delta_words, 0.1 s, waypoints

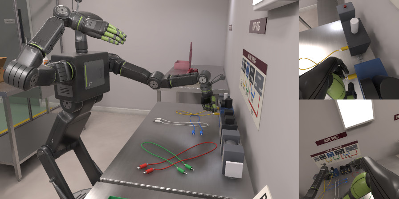R -154 39 1090, 55 56 62, 78 -10 -61, 96, tips 15 -12 123, 21 106 124, 4 106 125, -13 107 122, -28 104 102. L 376 465 1324, 27 84 -48, -9 -47 -88, 15, tips 18 -26 107, 17 -67 108, 6 -43 75, -10 -41 64, -22 -40 58. Base. Camera 520, 0 28 96, 100 0 0

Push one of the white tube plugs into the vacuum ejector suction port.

R left 1 tipaway 0 L left 59 up 51 away 23 cw 1 close 1t499499499i500500500m500500500r500501502l501500501 B500500500
